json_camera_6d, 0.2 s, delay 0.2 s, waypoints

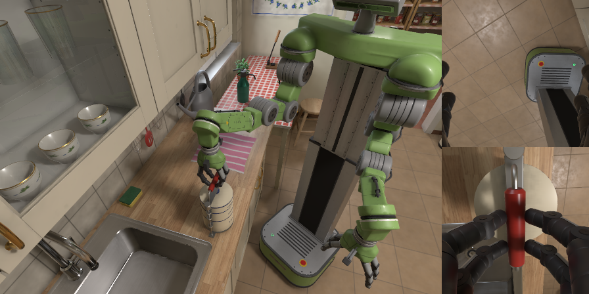R -24 121 889, 6 75 65, 94 17 -29, 16, tips 19 -15 146, 18 17 147, -18 16 147, -18 -15 147. L 405 365 772, 5 75 66, -64 -48 60, 126, tips 18 74 147, 18 -74 147, -18 -74 147, -18 74 147. Base. Camera 940, -5 -75 -66
{"right": {"position": [-0.024, 0.121, 0.889], "rotation": [0.335, -0.634, 0.697, 0.940, 0.175, -0.293], "gripper": 0.016, "thumb": [0.019, -0.015, 0.146], "index": [0.018, 0.017, 0.147], "middle": [-0.018, 0.016, 0.147], "ring": [-0.018, -0.015, 0.147]}, "left": {"position": [0.405, 0.365, 0.772], "rotation": [-0.767, 0.453, -0.455, -0.640, -0.483, 0.598], "gripper": 0.126, "thumb": [0.018, 0.074, 0.147], "index": [0.018, -0.074, 0.147], "middle": [-0.018, -0.074, 0.147], "ring": [-0.018, 0.074, 0.147]}, "base": [0.000, 0.000, 0.000]}

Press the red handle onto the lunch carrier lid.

{"right": {"position": [-0.025, 0.121, 0.888], "rotation": [0.335, -0.636, 0.695, 0.940, 0.174, -0.294], "gripper": 0.018, "thumb": [0.019, -0.017, 0.146], "index": [0.018, 0.018, 0.146], "middle": [-0.018, 0.018, 0.146], "ring": [-0.018, -0.017, 0.146]}, "left": {"position": [0.404, 0.366, 0.772], "rotation": [-0.767, 0.453, -0.455, -0.640, -0.483, 0.598], "gripper": 0.126, "thumb": [0.018, 0.074, 0.147], "index": [0.018, -0.074, 0.147], "middle": [-0.018, -0.074, 0.147], "ring": [-0.018, 0.074, 0.147]}, "base": [0.000, 0.000, 0.000]}
